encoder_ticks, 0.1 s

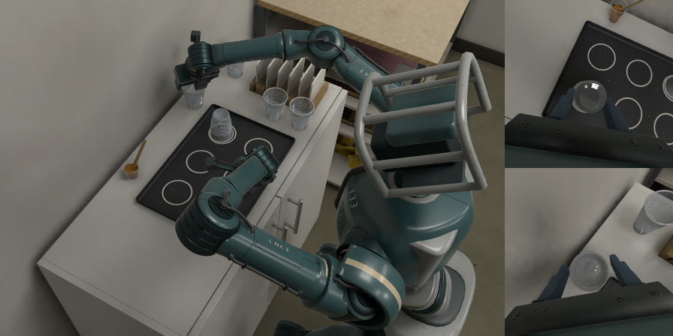R joints 105 15 -119 53 -93 73 79, 686 -221 886, 37 -33 -87, -64 -77 2, 75. L joints 125 18 -122 122 -101 67 113, 434 69 873, 49 9 -87, 18 -98 1, 51. Torso joints 264. Base. Camera 26 707 2002, 27 -54 -80, -88 -48 3
3246,2220,693,2651,993,2878,2941,75,3471,2256,664,3432,901,2807,3339,51,264,0,0,2048

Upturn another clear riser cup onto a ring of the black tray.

3236,2221,690,2654,987,2869,2950,72,3449,2247,652,3434,871,2802,3363,49,264,0,0,2048
